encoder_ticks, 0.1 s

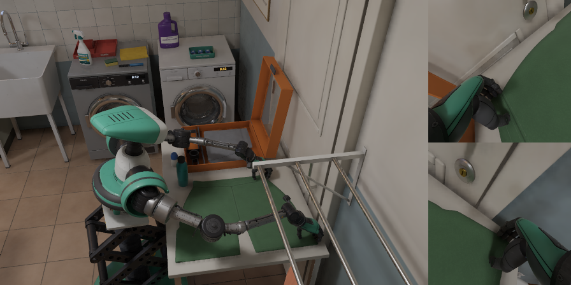R joints 78 43 -53 48 55 -55 13, 722 -442 22, 1 -1 -100, 98 -20 2, 50, tips 15 14 124, 21 79 125, 4 79 125, -12 80 122, -28 82 109. L joints 80 7 -66 59 38 -65 38, 694 -24 25, 2 -1 -100, -98 20 -2, 50, tips 15 -14 124, 21 -79 125, 4 -80 125, -12 -80 122, -27 -82 109. Torso joints 182. Base. Camera -34 -1335 1418, 27 74 -62, 94 -35 -1
2932,2533,1440,2592,2679,1420,2197,50,15,14,124,21,79,125,4,79,125,-12,80,122,-28,82,109,2959,2130,1301,2722,2486,1311,2482,50,15,-14,124,21,-79,125,4,-80,125,-12,-80,122,-27,-82,109,182,0,0,2048

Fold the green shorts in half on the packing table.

2930,2532,1440,2591,2679,1423,2197,50,15,14,124,21,79,125,4,80,125,-12,81,122,-27,82,109,2958,2128,1300,2719,2484,1314,2481,50,15,-14,125,21,-80,126,4,-79,125,-12,-79,122,-27,-82,109,182,0,0,2048
